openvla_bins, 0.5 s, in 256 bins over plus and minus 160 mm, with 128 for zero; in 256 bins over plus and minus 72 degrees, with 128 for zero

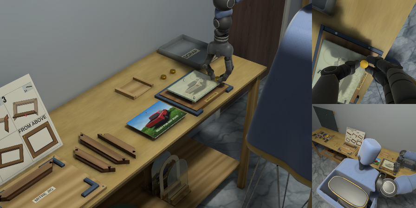R 272 -121 2290, -1 83 56, 95 19 -27, 13, tips 0 -21 176, 15 15 178, -15 14 178. Base. Camera 1253, 0 -83 -56

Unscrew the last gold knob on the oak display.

128 128 128 129 51 75 0 128 128 128 128 128 128 128 128 128 128 128 128
